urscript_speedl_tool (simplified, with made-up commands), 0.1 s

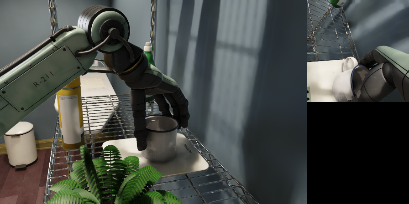R 20 256 494, 21 97 -15, 56 0 83, 107, tips 19 -9 149, 27 118 150, 5 117 150, -16 116 146. Camera 329, 1 35 94, 100 -3 0

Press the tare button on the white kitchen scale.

speedl(in_tool([0.016, -0.035, -0.138, -0.10, -0.19, -0.02]), a=5)
rq_move(15)
set_thumb([0.004, 0.015, -0.001])
set_index([0.000, 0.000, 0.000])
set_middle([0.000, 0.000, 0.000])
set_ring([0.000, 0.000, 0.000])
